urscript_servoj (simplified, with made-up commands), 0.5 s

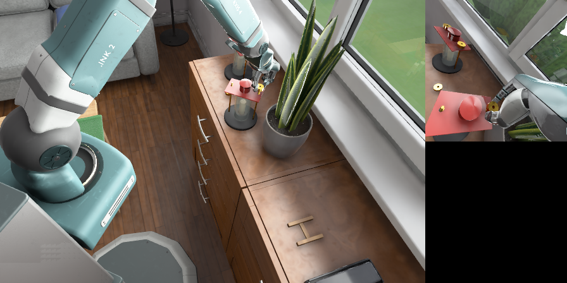R joints 27 42 100 6 7, 619 -259 177, -4 10 -99, 83 -55 -9, 11, tips 15 29 124, 15 64 125, 7 45 63. Torso joints 763. Base. Camera -89 -353 810, 56 20 -80, 37 -93 3
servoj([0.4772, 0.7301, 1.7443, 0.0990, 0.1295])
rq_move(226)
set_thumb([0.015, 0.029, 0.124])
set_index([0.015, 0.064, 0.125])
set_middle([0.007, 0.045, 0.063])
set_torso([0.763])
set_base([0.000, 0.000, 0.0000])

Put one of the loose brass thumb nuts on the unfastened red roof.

servoj([0.4779, 0.7420, 1.7436, 0.0876, 0.1292])
rq_move(255)
set_thumb([0.015, 0.039, 0.122])
set_index([0.017, 0.055, 0.123])
